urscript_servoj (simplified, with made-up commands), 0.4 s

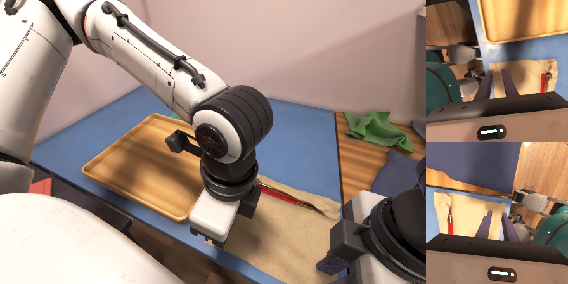R joints 120 28 -108 130 109 -72 -2, 292 -81 36, 0 0 -100, -99 -12 0, 29. L joints 120 32 -106 136 109 -73 14, 269 102 37, 0 0 -100, 99 12 0, 29. Torso joints 202. Base. Head 32 42. Camera 141 44 398, 63 39 -67, 53 -85 0
right: servoj([2.0964, 0.4809, -1.8777, 2.2702, 1.9073, -1.2494, -0.0295])
right: rq_move(197)
left: servoj([2.0962, 0.5640, -1.8526, 2.3791, 1.8948, -1.2714, 0.2494])
left: rq_move(197)
set_torso([0.202])
set_base([0.000, 0.000, 0.0000])
set_head([0.5582, 0.7334])

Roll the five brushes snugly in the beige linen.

right: servoj([2.0599, 0.4674, -1.9117, 2.2796, 1.8446, -1.2196, -0.0038])
left: servoj([2.0560, 0.5542, -1.8938, 2.3937, 1.8200, -1.2414, 0.2776])
set_base([0.000, 0.000, -0.0004])
set_head([0.5609, 0.7332])
